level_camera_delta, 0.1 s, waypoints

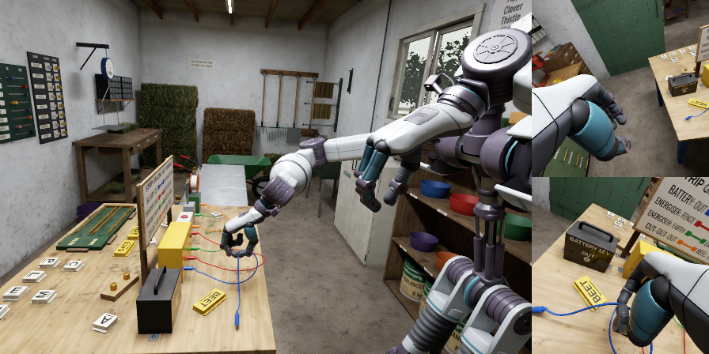R -63 509 856, -1 99 -10, -100 0 9, 0, tips 24 47 133, 28 64 135, 9 56 78. L 208 155 483, -6 98 17, 94 0 35, 23, tips 21 -36 153, 30 -80 155, 6 -80 154. Base. Camera 643, 2 26 96, 100 -6 0

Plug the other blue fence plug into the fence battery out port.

R501576558500500500500t500505498i501496498m500500501 L500499500499501500501t500500500i500500500m500500500 B500500500
